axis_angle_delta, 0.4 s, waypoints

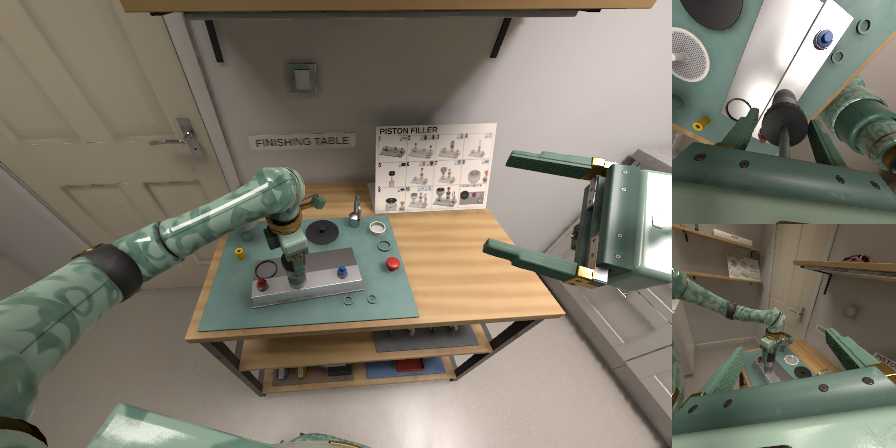R 377 -134 445, 30 95 -7, 89 -25 39, 110. L 449 185 151, 0 0 -100, -78 -63 0, 68. Base. Camera 129 16 626, 69 14 -71, 20 -98 0

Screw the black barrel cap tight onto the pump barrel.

right position: 0.0 0.0 0.0
left position: 0.0 0.0 0.0; rotation: -0.01 0.00 1.00 46.0
base: 0.0 0.0 0.0
